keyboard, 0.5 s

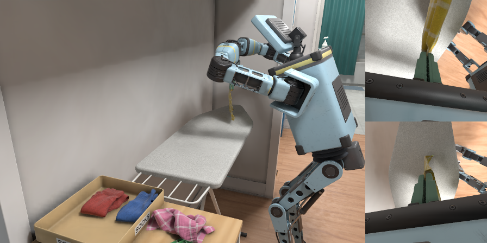R 302 359 1867, 1 100 -2, 99 -1 -12, 2. L 273 358 1632, 0 100 0, 99 0 -14, 2. Base. Camera 1466, 0 33 95, 100 1 0

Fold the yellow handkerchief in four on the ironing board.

R> d44 r41 s19 e15 z3 L> a15 r41 s5 e14
